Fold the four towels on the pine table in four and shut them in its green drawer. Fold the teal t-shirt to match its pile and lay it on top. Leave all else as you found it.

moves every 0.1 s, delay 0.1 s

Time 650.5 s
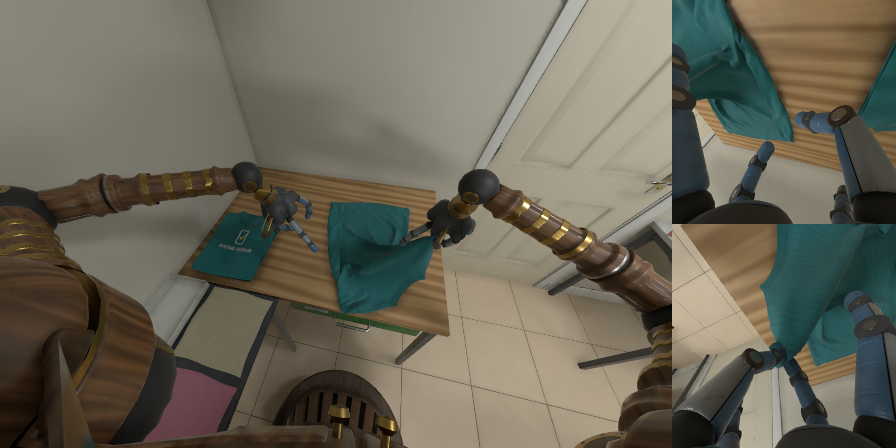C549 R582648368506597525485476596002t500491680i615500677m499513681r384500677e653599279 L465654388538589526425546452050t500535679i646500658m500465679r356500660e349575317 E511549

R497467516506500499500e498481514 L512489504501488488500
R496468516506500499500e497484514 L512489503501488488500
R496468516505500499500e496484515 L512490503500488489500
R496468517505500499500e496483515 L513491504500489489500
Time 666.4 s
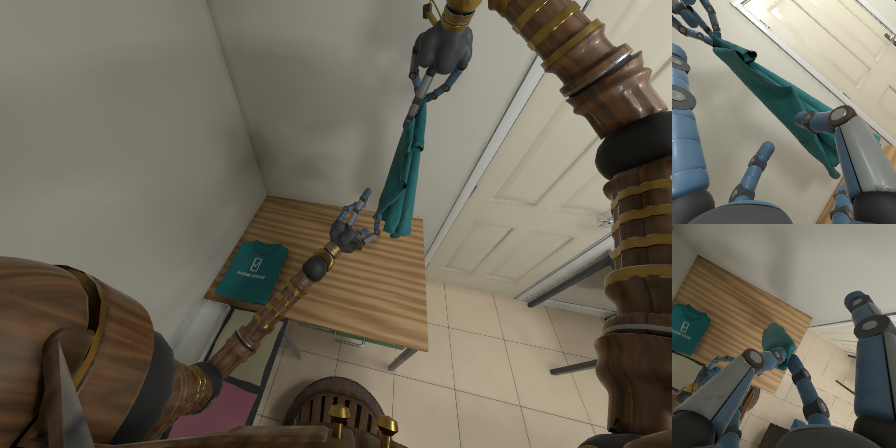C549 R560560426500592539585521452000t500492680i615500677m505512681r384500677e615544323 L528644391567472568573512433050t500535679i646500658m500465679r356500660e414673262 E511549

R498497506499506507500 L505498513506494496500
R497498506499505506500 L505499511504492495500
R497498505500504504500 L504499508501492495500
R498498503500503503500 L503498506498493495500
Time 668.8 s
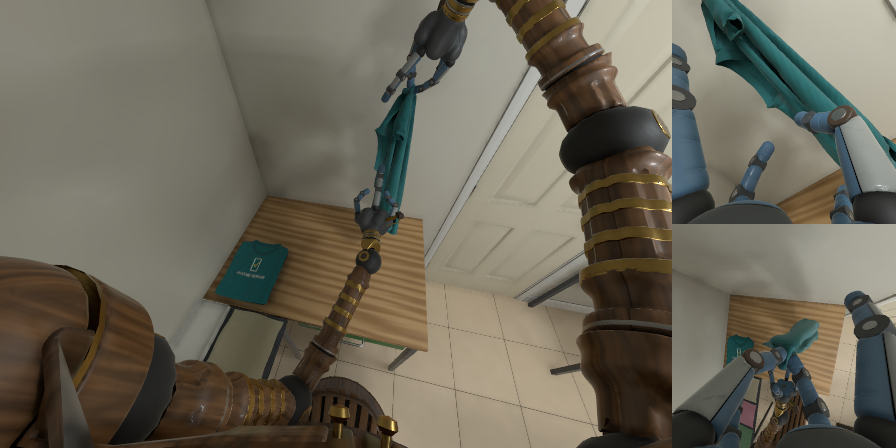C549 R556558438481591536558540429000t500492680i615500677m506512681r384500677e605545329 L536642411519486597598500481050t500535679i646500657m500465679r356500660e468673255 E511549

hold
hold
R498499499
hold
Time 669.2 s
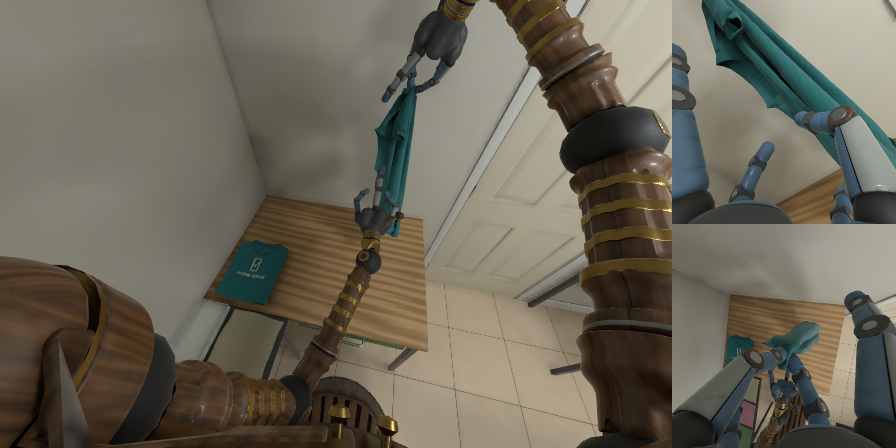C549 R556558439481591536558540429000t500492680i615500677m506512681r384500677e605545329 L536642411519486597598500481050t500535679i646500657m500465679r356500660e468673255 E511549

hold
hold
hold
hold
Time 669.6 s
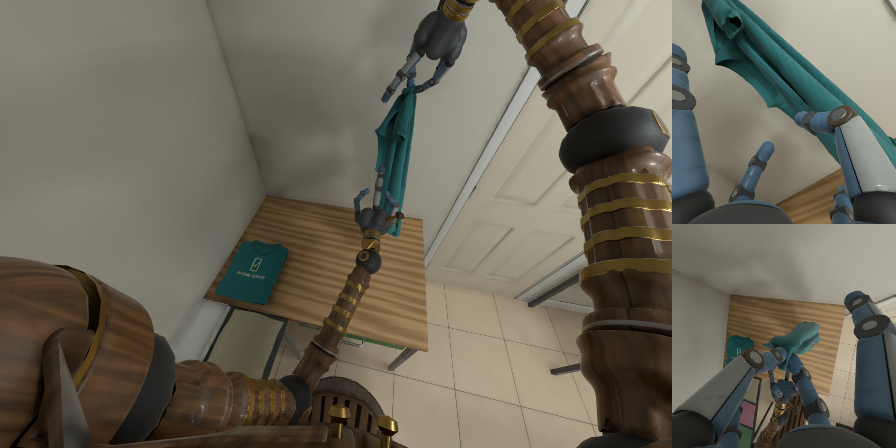C549 R556558439481591536558540429000t500492680i615500677m506512681r384500677e605545329 L536642411519486597598500481050t500535679i646500657m500465679r356500660e468673255 E511549

hold
hold
hold
hold
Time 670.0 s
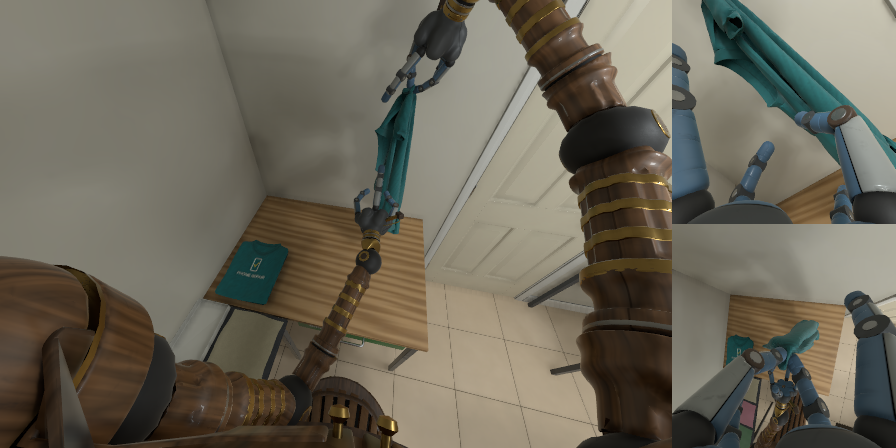C549 R556558439481591536558540429000t500492680i615500677m506512681r384500677e605545329 L536642411519486597598500481050t500535679i646500657m500465679r356500660e468673255 E511549

hold
hold
hold
L498500502500501500500t500495500m500506500r498500498
L498500506501501500500
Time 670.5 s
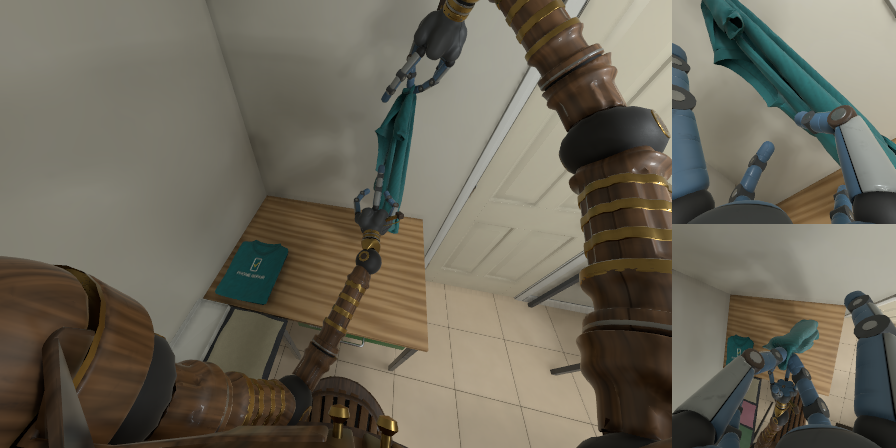C549 R556558439481591536558540429000t500492680i615500677m506512681r384500677e605545329 L536642411519486597598500480050t500534679i646500657m500465679r356500660e468673255 E511549

L497500509502501499500t500495500m500506500e520494500
L497502512502501499500t500495500m500506500r497500497e525492499
L498503513502502500500t500495500m500505500e522492503
L497502513502502500500t500495498i499500501m500508497r497500497e515494509
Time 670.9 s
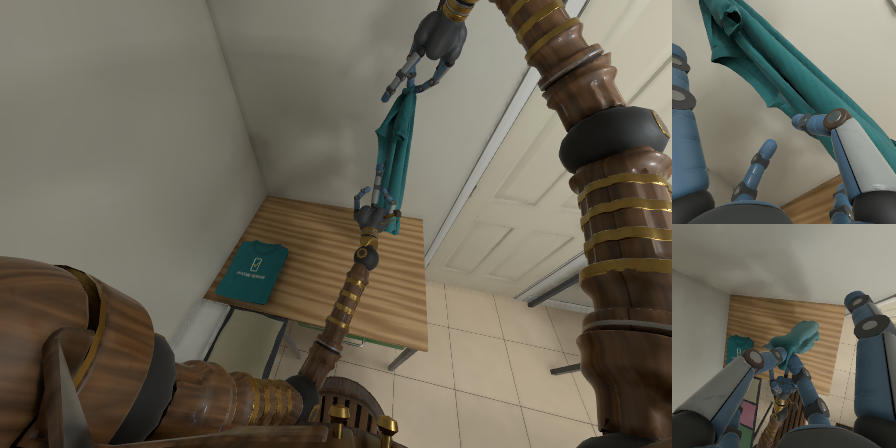C549 R556558439481591536558540429000t500492680i615500677m506512681r384500677e605545329 L536643416521483596598500479036t500527679i646500657m500472679r358500661e476671255 E511549

L496501513502501499500t500498500i501500500m500502499r496500496
L496501514502501499500r495500496
L496501514503502499500m500498501
L496502512e499499517
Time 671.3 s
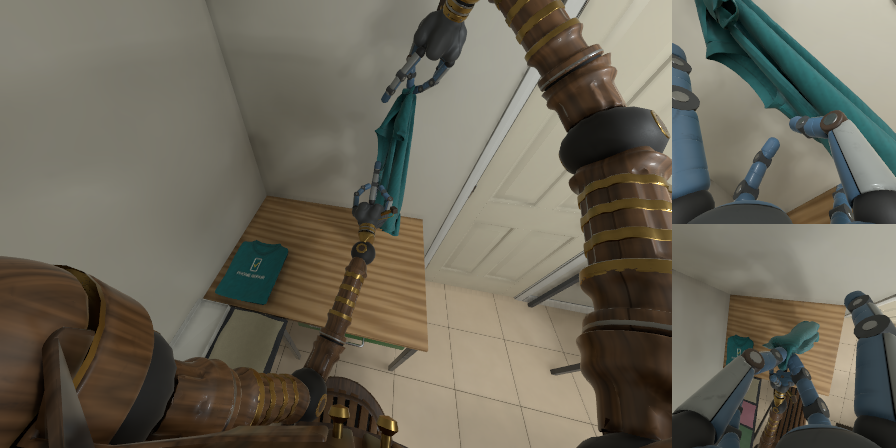C549 R556558439481591536558540429000t500492680i615500677m506512681r384500677e605545329 L535644423522480595597499477029t500525679i646500657m500476678r356500660e475671262 E511549

L496501509502501500500r499500499e509496509
L499499505e512495506
L498500502500501500500e507497504
Le503498504
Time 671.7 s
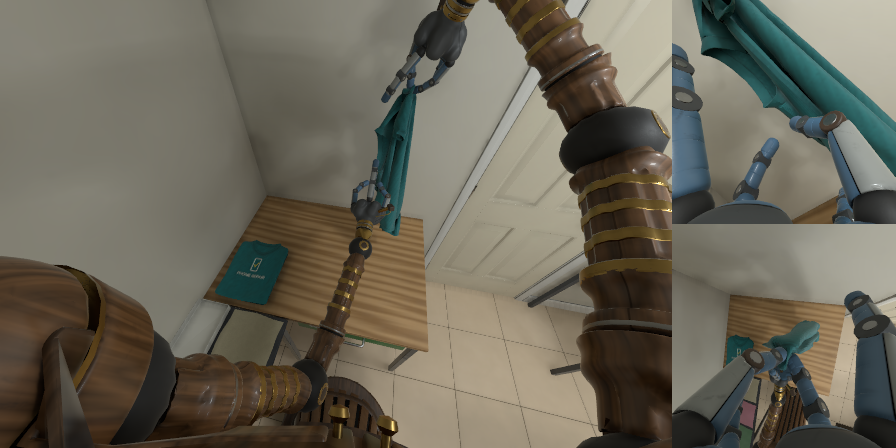C549 R556558438481591536558540429000t500492680i615500677m506512681r384500677e605545328 L535645427524478595597500476030t500525679i646500658m500475679r354500658e479669263 E511549

L498498498
hold
hold
hold
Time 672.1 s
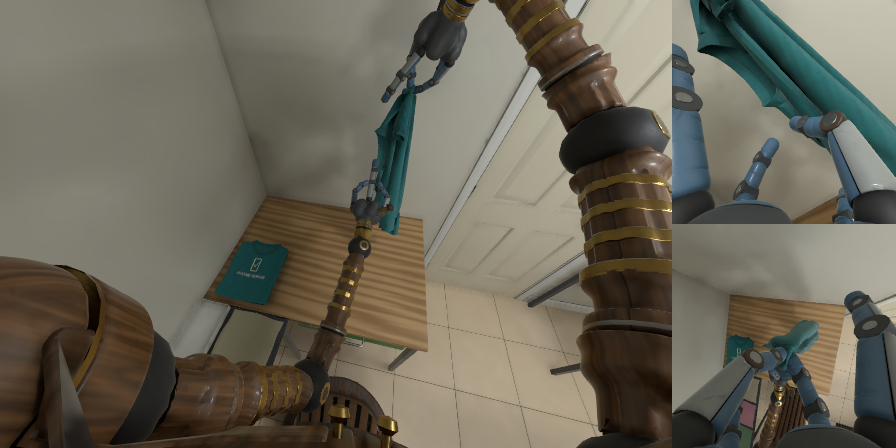C549 R556558439481591536558540429000t500492680i615500677m506512681r384500677e605545329 L535645427524478595597500475030t500525679i646500658m500475679r354500658e479669263 E511549

hold
hold
L498498498
hold
hold
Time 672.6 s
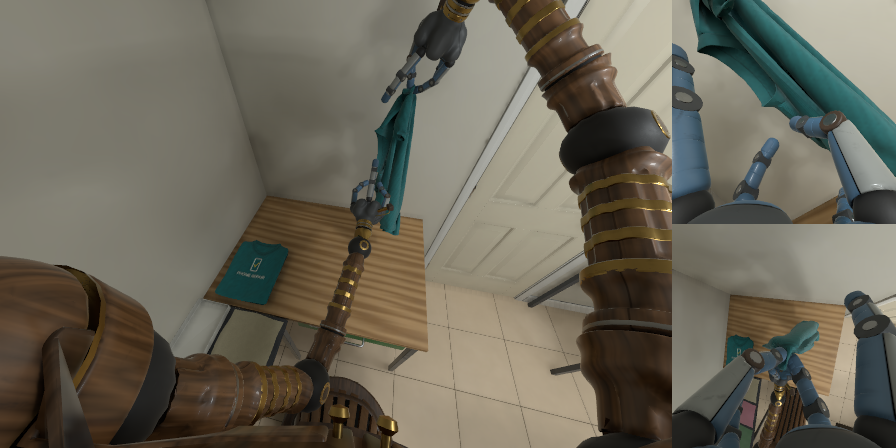C549 R556558439481591536558540429000t500492680i615500677m506512681r384500677e605545329 L535645427524478595597500475030t500525679i646500658m500475679r354500658e479669263 E511549

L498498498
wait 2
L500499500e503499505
L501498501e506498505
L502497502501501500500e509496505
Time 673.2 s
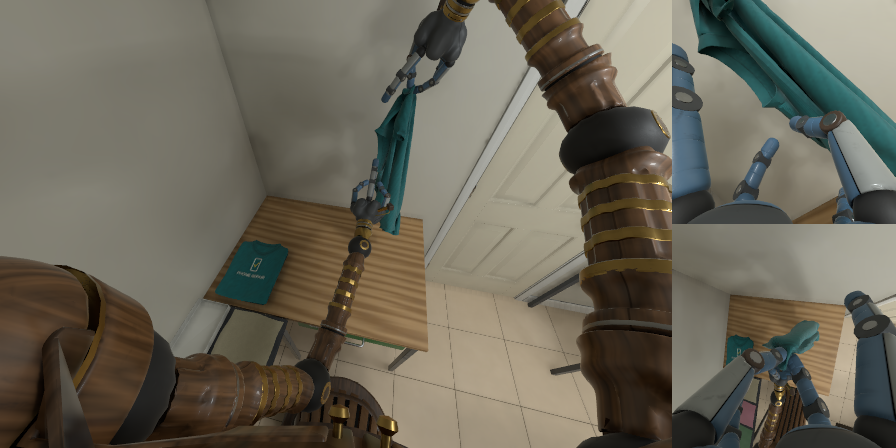C549 R556558439481591536558540429000t500492680i615500677m506512681r384500677e605545329 L535645428524478594597500475030t500525679i646500658m500475679r354500658e480669264 E511549

L503497502e511494505
L504498503e513494506
L503498503e512494506
L501498502e511495505
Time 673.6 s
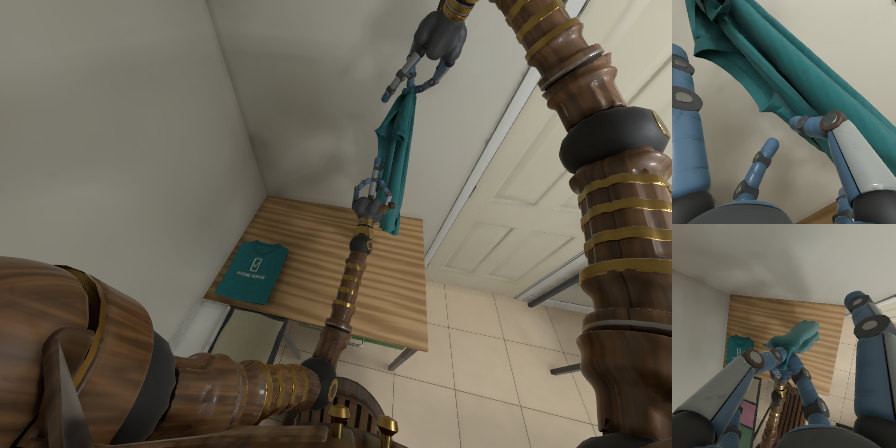C549 R556558439481591536558540429000t500492680i615500677m506512681r384500677e605545329 L537644430525477594597500474030t500525679i646500658m500475679r354500658e485667264 E511549

L501498502499501499500e510494505
L501498503e511494506
L500497504500500500500e513493506
L501498504e514492506
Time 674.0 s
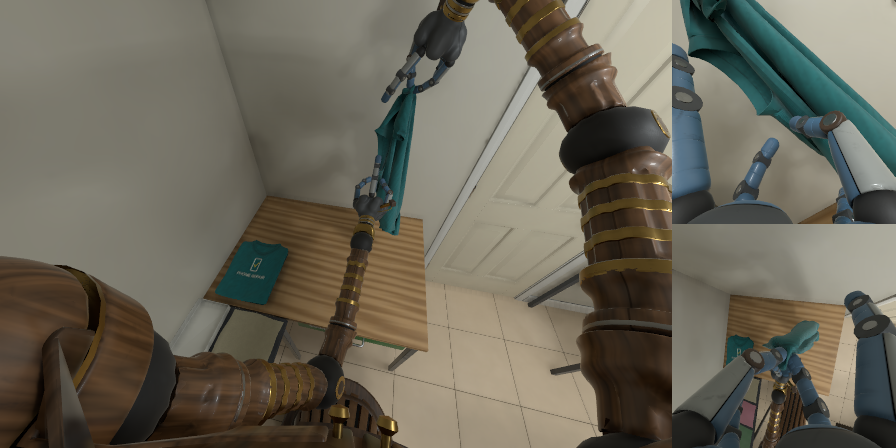C549 R556558439481591536558540429000t500492680i615500677m506512681r384500677e605545329 L538643432525477594597500474030t500525679i646500658m500475679r354500658e489664265 E511549

L501497505e518489506
L500497505e522487506
L501497506e525485507
L502497507e526483508
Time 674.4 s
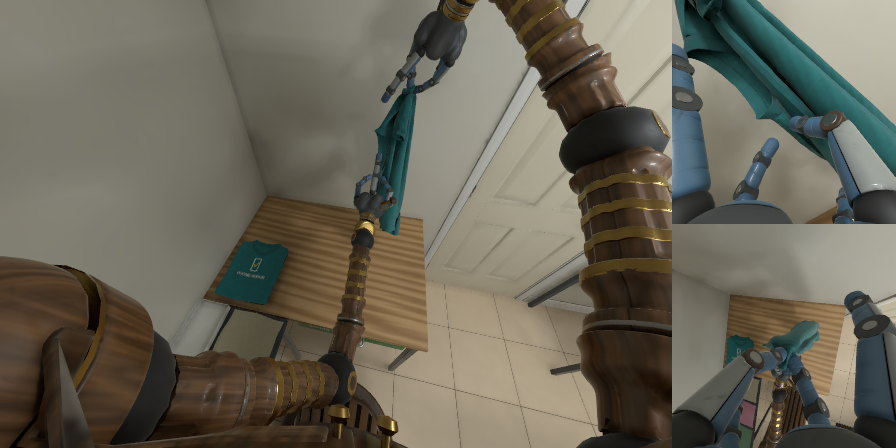C549 R556558439481591536558540429000t500492680i615500677m506512681r384500677e605545329 L539643435525477594596500474030t500525679i646500658m500475679r354500658e498660266 E511549

L501497507e529479509
L501497507e532475509
L501497505e532473509
L501498503e530473508
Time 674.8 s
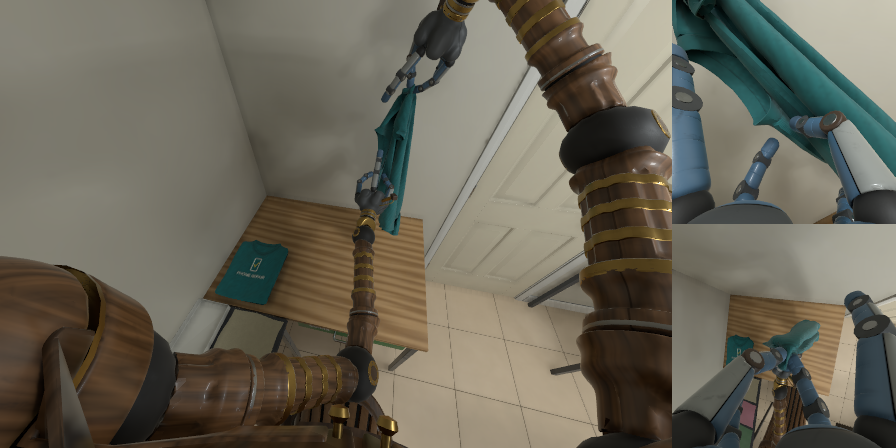C549 R556558438481591536558540429000t500492680i615500677m506512681r384500677e604545328 L540642438526477594596500474030t500525679i646500658m500475679r354500658e510650267 E511549

L501499501e520481507
Le509491506
hold
hold
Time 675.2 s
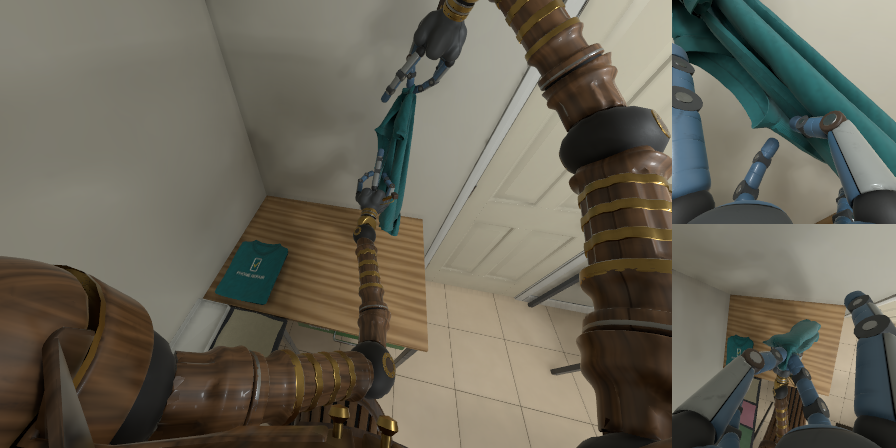C549 R556558438481591536558540429000t500492680i615500677m506512681r384500677e604545329 L541642439526477594596500474030t500525679i645500658m500475679r354500658e515646268 E511549

hold
hold
L499499498
hold
hold
